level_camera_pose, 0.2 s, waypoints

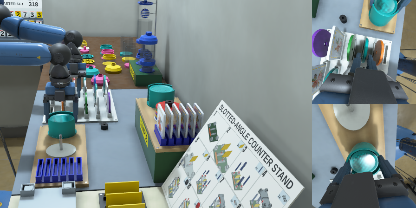R -296 569 1277, 0 100 0, -99 0 -14, 84. L -290 557 1478, 10 87 -49, -98 0 -19, 22. Base. Camera 630, 2 37 93, 100 -5 0
R426642569500600500401500486084 L428639620510587451402500481022 B500500500

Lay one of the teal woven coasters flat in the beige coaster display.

R426650569500600500401500486074 L427641620
